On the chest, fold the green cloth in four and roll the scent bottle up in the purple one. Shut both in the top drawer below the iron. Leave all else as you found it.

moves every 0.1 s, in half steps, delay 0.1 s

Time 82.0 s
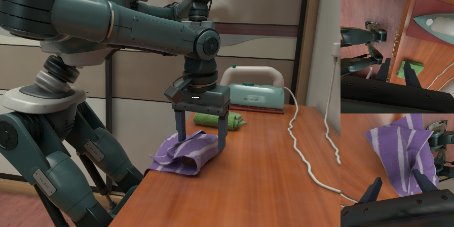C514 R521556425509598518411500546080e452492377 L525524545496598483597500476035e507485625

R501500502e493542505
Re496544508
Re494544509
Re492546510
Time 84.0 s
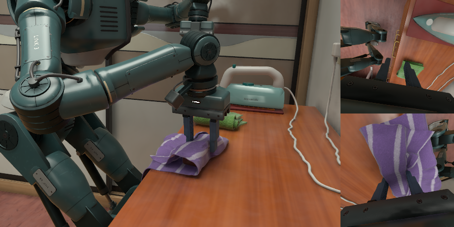C514 R521559426509598519411500545043e449529391 L525524545496598483597500476035e507485625

hold
R504500499498498494500
R510498498494494485500
R517496496487492475500
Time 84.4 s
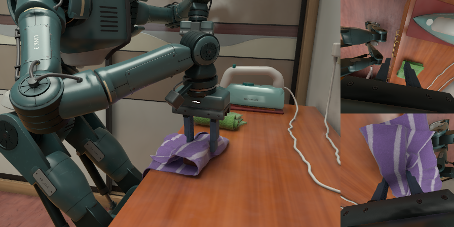C514 R522559426510598518411501545043e449529391 L525524545496598483597500476035e507485625

R524494496485490464500
R527492493483488458500
R529492492483486454500
R530494494484486453500
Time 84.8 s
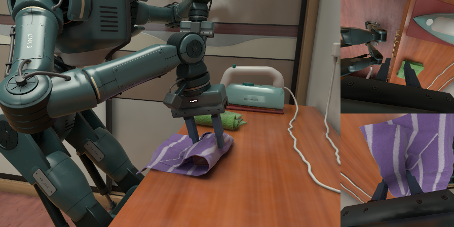C514 R526558424532594509411527537043e443529389 L525524545496598483597500476035e507485625

R530494494484486453500
R529496492484488453500
R528496495486490451500e446512506
R528496495487492450500e448522516
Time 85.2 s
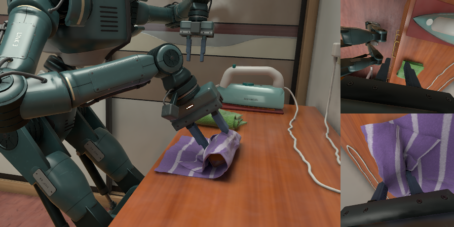C514 R532557423562579503423559524043e433528387 L525524545496598483597500476035e507485625

R528496495489496452500e453534527
R526494499490498458500e454568563
R520490501492498467500e458594597
R508494494494500480500e467582600
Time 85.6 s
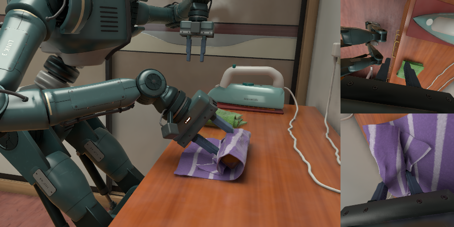C514 R538557422584554500447583514043e422537395 L525524545496598483597500476035e507485625

R502498492496502491500e482544561
R501498497499502496500
R500498500
hold
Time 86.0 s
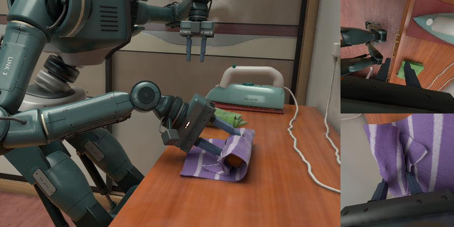C514 R539557421589546498454588512043e418548408 L525524545496598483597500476035e507485625

hold
R501500502500500500510
R500500500500500500506
hold
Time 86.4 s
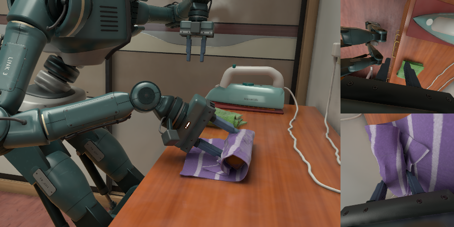C514 R539557421589546498455588512051e418548409 L525524545496598483597500476035e507485625

hold
hold
hold
R498502501
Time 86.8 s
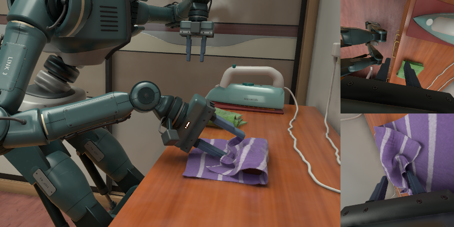C514 R539557421589546498455588512049e418548408 L525524545496598483597500476035e507485625

hold
R497502502
R494502502
R490502502
R483502504
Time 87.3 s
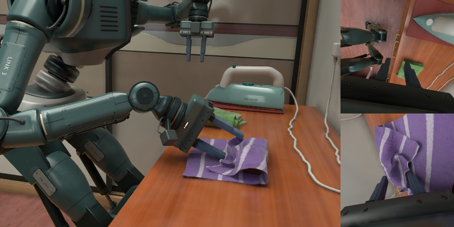C514 R538557421589546498455588512049e417548409 L525524545496598483597500476035e507485625

R473500507
R465500509501500504500
R464490508504500512531
R470478506505500525500
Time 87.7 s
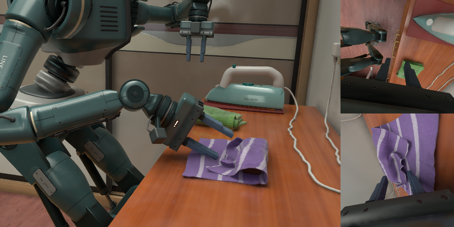C514 R532557423588548498453587513049e413547409 L525524545496598483597500476035e507485625

R479466505510500539500
R485462503513500550500
R491466501514500556500e614476458
R497478499514500559500e621478475
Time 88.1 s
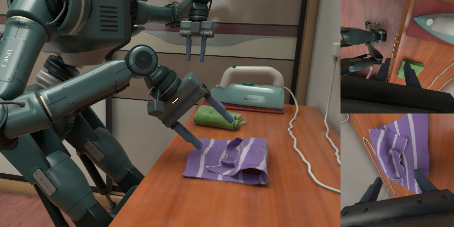C514 R528550424571571503430569519080e422542400 L525524545496598483597500476035e507485625

R502488499515500560500e621478489
R504494499514500559500e611464489
R506496498513498557500e597448482
R505496497513500554500e586438480
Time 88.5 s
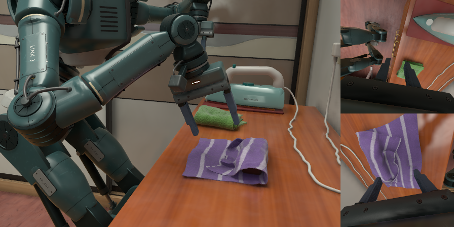C514 R528547424535593512408532525080e446537396 L525524545496598483597500476035e507485625

R505494497512500545500e565444484
R503494498507500531500e544456489
R503496501505500518500
Re509488496
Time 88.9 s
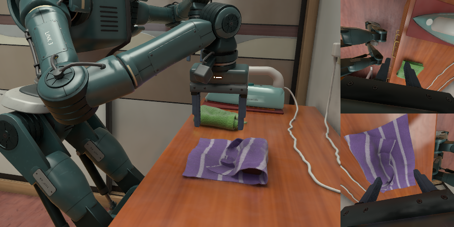C514 R529546424507598519403502526080e460525392 L525524545496598483597500476035e507485625

hold
hold
R500500500
R506502498
R515506494e509490499
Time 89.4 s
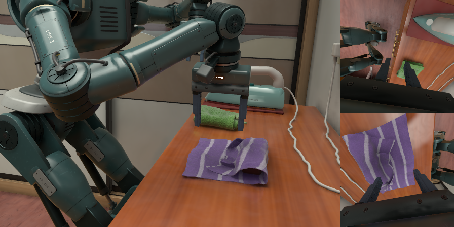C514 R529546424505598520403500526080e461524392 L525524545496598483597500476035e507485625

R532510490498500501500e518480497
R549516483e528470498
R562520481e538472505
R567524478e540482516
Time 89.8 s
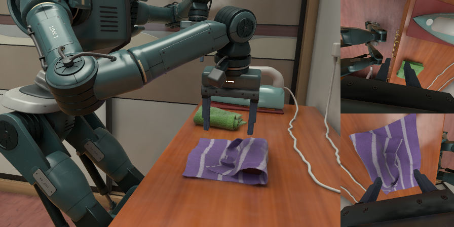C514 R536548422505598520403500526080e465520391 L525524545496598483597500476035e507485625

R560528481
R545536488
R525538497499500498460
R512532504499500498460
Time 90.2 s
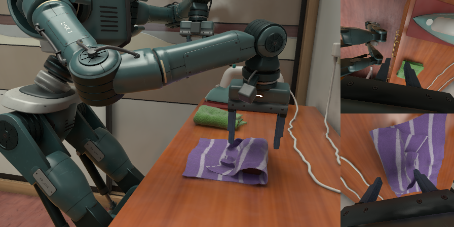C514 R548554418505598520403499526080e473518395 L525524545496598483597500476035e507485625

R503522505500500500460
R501510504502500499460
R501502502500500500460
R501500502499500498460
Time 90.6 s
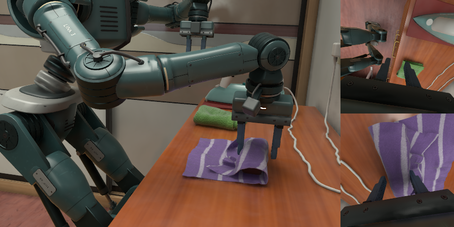C514 R549559419505598520403500526052e473519397 L525524545496598483597500476035e507485625

R501500502500500500490
R500500500500500500490
R500500500500500500490
R500500500499500498490
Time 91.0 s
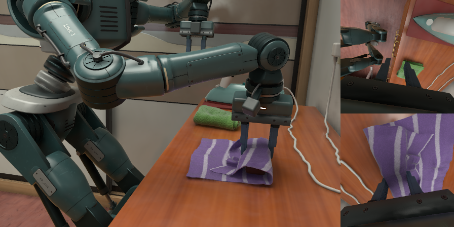C514 R549559419505598520403500526042e473519397 L525524545496598483597500476035e507485625

R500500500499500491500
R498498501496500483500
R494496502494500470500
R492494503492500460500
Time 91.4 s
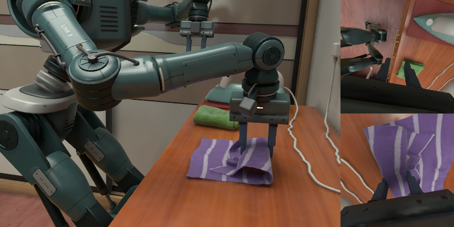C514 R549559419511598518404506526042e471520395 L525524545496598483597500476035e507485625

R490492502490500454500
R490494502489500452500
R491494504489500452500
R489496505489500452500
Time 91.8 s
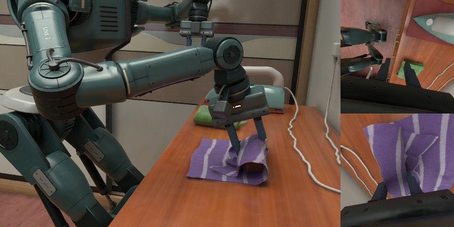C514 R547558419541590510411538524042e455523389 L525524545496598483597500476035e507485625

R489498505489500452500e422516489
R489500505489498449500e422518496
R491500504491498455500
R492502503492500467500
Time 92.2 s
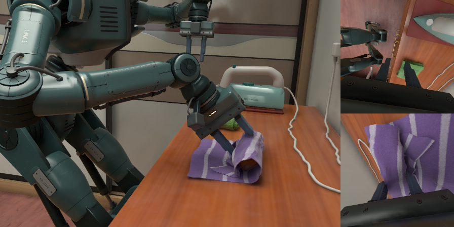C514 R545557420571570502431570519042e438526386 L525524545496598483597500476035e507485625

R496502508492498471500e457536525
R498500511495498472500e446582566
R500498507496498476500e446612605
R495500493496502483500e454600612
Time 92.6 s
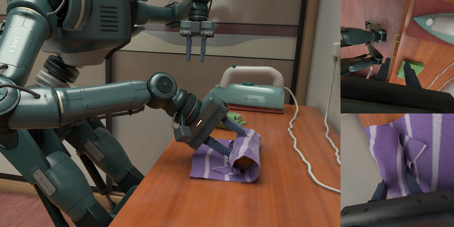C514 R544558421585552500448584513042e428535393 L525524545496598483597500476035e507485625

R495502489497504492500e473554570
Re491516526
hold
hold
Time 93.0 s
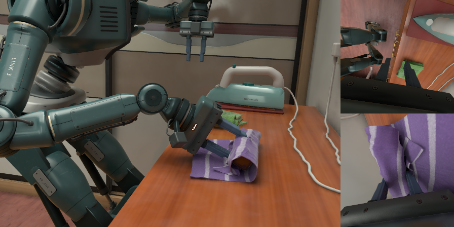C514 R543558420589546498455588512042e421548408 L525524545496598483597500476035e507485625

R498504501500500500510
R497504499500500500505
R494506502
R492508503
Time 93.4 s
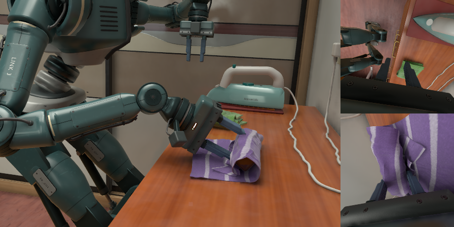C514 R543557420589545498456589512046e421548408 L525524545496598483597500476035e507485625

R490510502
R486510505
R477510506
R467508508502500506534e472502509
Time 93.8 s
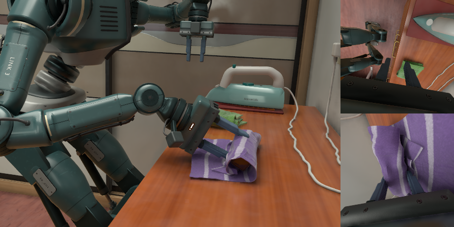C514 R541557421590544497456589512046e419548408 L525524545496598483597500476035e507485625

R461500510503500515500
R462494512505500525500
R470480509511500541500
R477468506514500556500
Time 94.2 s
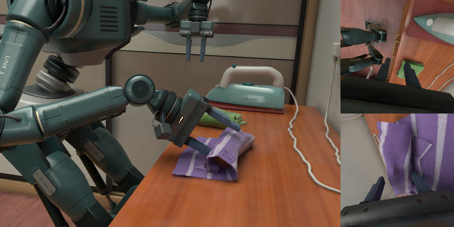C514 R535555423586550498450586513070e416547408 L525524545496598483597500476035e507485625

R487462502516500562500
R494470502516500565500
R500482500517500566500
R504490499516498565500e620450483
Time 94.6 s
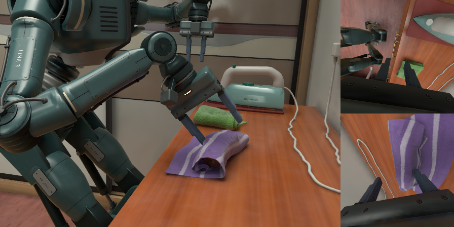C514 R531549423559581506420556522080e437541398 L525524545496598483597500476035e507485625

R506496498513498561500e601432477
R505496497513500557500e583426476
R505494497511502544500e560440485
R503494498508500529500e538458491
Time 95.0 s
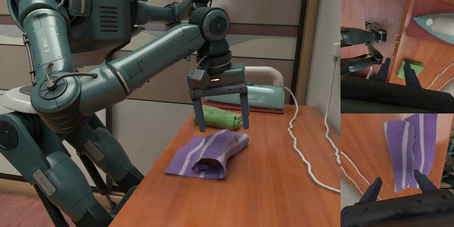C514 R532547423518597516404513525080e459528393 L525524545496598483597500476035e507485625

hold
hold
R500500500500500500500
R500500500
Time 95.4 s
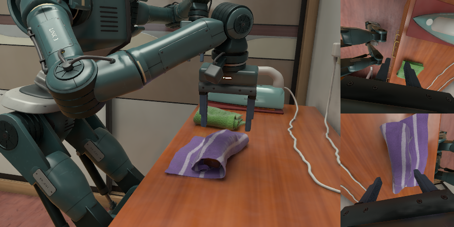C514 R533546423505598520403500525080e464523392 L525524545496598483597500476035e507485625

R500502500500502500500
R497510499500506500500e491498494
R493520497500510500500e482498488
R491536497500514500500e474500487
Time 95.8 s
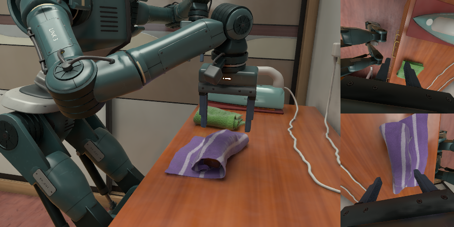C514 R533547423505598520404500527080e463522392 L525524545496598483597500476035e507485625

R492548498500516500460e472508491
R494550499500512500460
R498542504502506499460
R501526504500502500460
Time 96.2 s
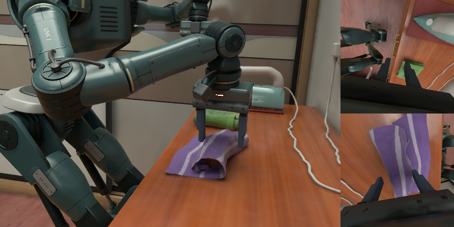C514 R531556423507598519407500537068e458524390 L525524545496598483597500476035e507485625

R501510504500500500460
R501502504500500500460
R501500502500500500490
R503502501500500500490
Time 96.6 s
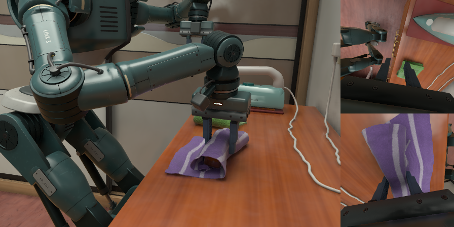C514 R531559423508598519407500538040e458525391 L525524545496598483597500476035e507485625

R502504499500500500490
R500504500499500498490
R502504499499500496500
R504502499498498490500
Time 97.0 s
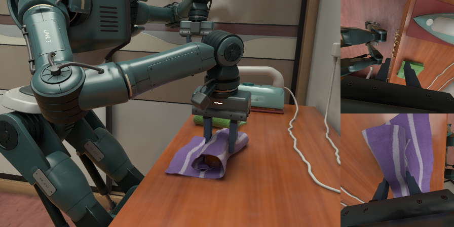C514 R531559424507598519407500538039e458525391 L525524545496598483597500476035e507485625

R506500498494496480500
R510498498489494466500
R512496496485492457500
R512498496484492453500
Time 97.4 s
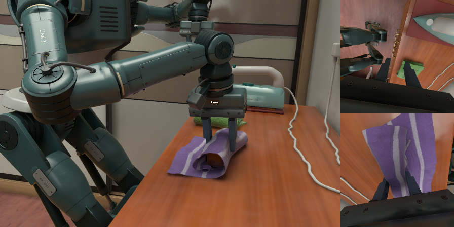C514 R532558423520597515407513535039e453525389 L525524545496598483597500476035e507485625

R513498498485492450500
R513498498486492449500
R512500496486492449500
R512502496485492447500
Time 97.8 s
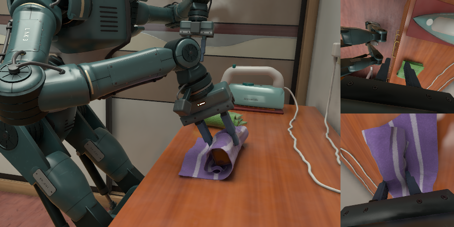C514 R534557423551586506417548527039e441525386 L525524545496598483597500476035e507485625

R512504496486494451500
R509506499490496461500
R507506500492498471500
R508506504494498477500e472536527
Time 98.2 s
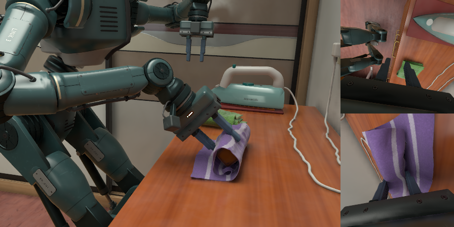C514 R536557422577564501437576517039e428526386 L525524545496598483597500476035e507485625

R512504506495498479500e460594576
R508504502496500481500e450622617
R504504492496502481500e451608629
R499506488495504486500e467566593
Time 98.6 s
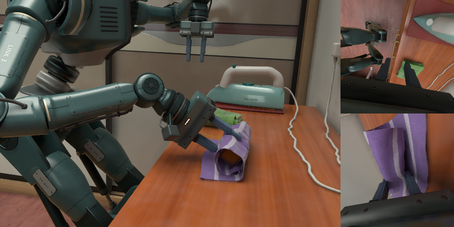C514 R538557423586551500449585513038e421541399 L525524545496598483597500476035e507485625

Re486528544
hold
hold
R502504499501500502510
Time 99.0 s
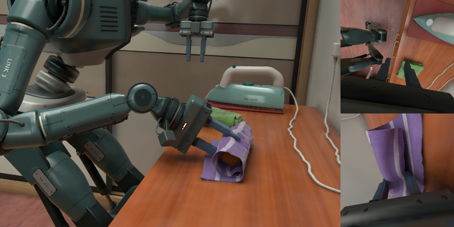C514 R538558422589546498455588512038e416550411 L525524545496598483597500476035e507485625

R501504497501500502505
R499504498
R496504501
R494504502
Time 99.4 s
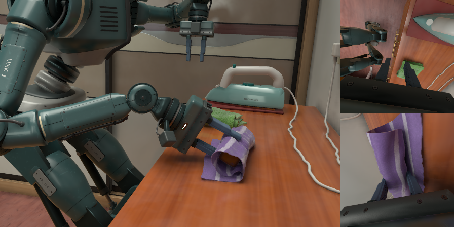C514 R538558422589546498455588512043e416549411 L525524545496598483597500476035e507485625

R491506501
R488506504
R477506506
R469504507501500504537e470500513
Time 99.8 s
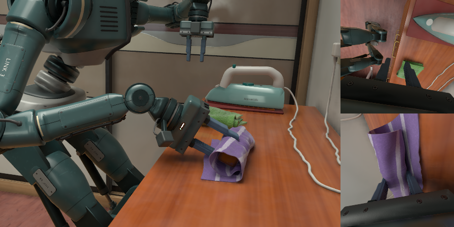C514 R536558422589545498455589512043e415549411 L525524545496598483597500476035e507485625

R462496509502500510500e478496503
R464488511506500523500
R470476509511500541500
R479462505514500556500
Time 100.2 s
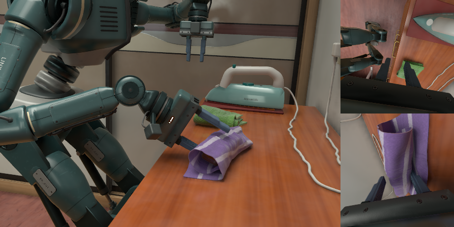C514 R530556424586551499450585513066e411548411 L525524545496598483597500476035e507485625

R488458501513500561500
R494468499514500563500
R500482500516500565500
R504490499516500565500e622452476
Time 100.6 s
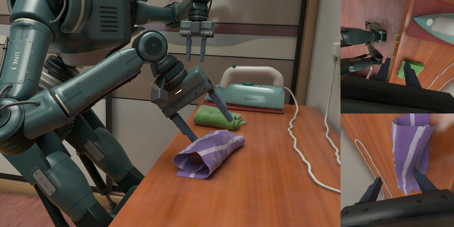C514 R527549425558581506420556522080e433543400 L525524545496598483597500476035e507485625

R506494498514500563500e603434470
R505496497513500557500e584428471
R503494498510500542500e558442479
R503494498507500527500e535460488
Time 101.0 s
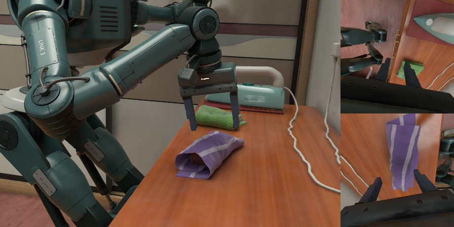C514 R528547425518597516404513525080e456530394 L525524545496598483597500476035e507485625

R502498499505500514500
hold
hold
hold
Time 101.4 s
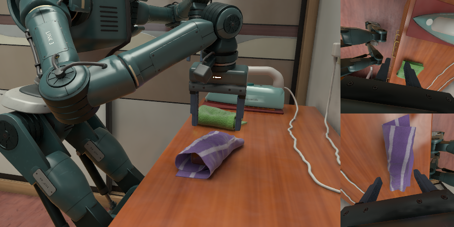C514 R528546424505598520403499526080e461525392 L525524545496598483597500476035e507485625

R500504500499506498500e494496495
R500512500500512500500e490494490
R499522503500520500500e484492487
R499530506500526500500e481494486
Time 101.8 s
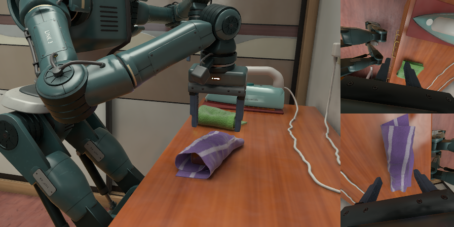C514 R528547424506598520405500530080e460525391 L525524545496598483597500476035e507485625

R499538506500524500500e479494488
R499544506502518499460e481504494
R501540504502510499460
R501530504500504500460
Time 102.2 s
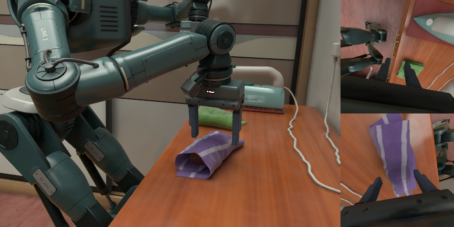C514 R528555425509598519411500545079e456524389 L525524545496598483597500476035e507485625

R502516506500500500460
R501506504500500500460
R501502502500500500490
R502502499500500500490
